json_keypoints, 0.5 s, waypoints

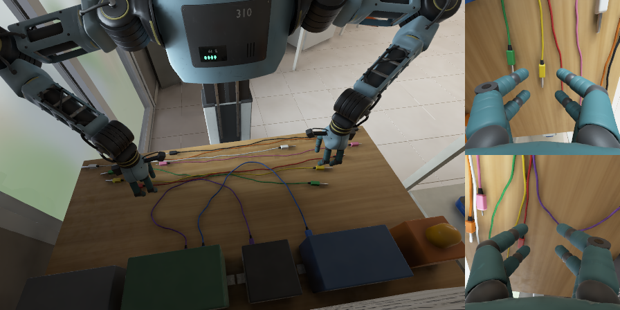R 284 -298 83, 0 0 -100, 98 21 1, 38, tips 19 -27 131, 19 27 131, -19 27 131, -19 -27 131. L 265 293 81, 0 -1 -100, -98 18 0, 38, tips 19 27 131, 19 -27 131, -19 -27 131, -19 27 131. Base. Camera 642 -50 674, -59 5 -81, 13 99 -4
{"right": {"points": [283.8, -298.7, 203.3, 255.8, -304.5, 83.1, 313.0, -292.5, 83.5], "thumb": [18.7, -27.4, 131.1], "index": [18.6, 27.2, 131.0], "middle": [-18.6, 27.2, 130.9], "ring": [-18.6, -27.3, 130.7]}, "left": {"points": [265.4, 293.8, 201.4, 237.1, 298.2, 81.3, 293.7, 287.7, 81.4], "thumb": [18.9, 26.9, 131.3], "index": [18.6, -26.9, 131.1], "middle": [-18.6, -27.0, 131.0], "ring": [-18.6, 27.4, 131.1]}, "base": [0.0, 0.0, 0.000]}

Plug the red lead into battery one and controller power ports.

{"right": {"points": [244.0, -335.4, 175.4, 214.5, -334.5, 55.4, 273.0, -337.6, 55.4], "thumb": [18.7, -27.7, 131.5], "index": [18.6, 27.1, 130.6], "middle": [-18.6, 27.1, 131.0], "ring": [-18.6, -27.6, 130.5]}, "left": {"points": [226.2, 364.3, 175.1, 197.2, 363.5, 55.1, 255.1, 365.2, 55.1], "thumb": [18.9, 26.9, 130.6], "index": [18.6, -27.5, 131.3], "middle": [-18.6, -26.9, 131.1], "ring": [-18.6, 27.7, 130.6]}}
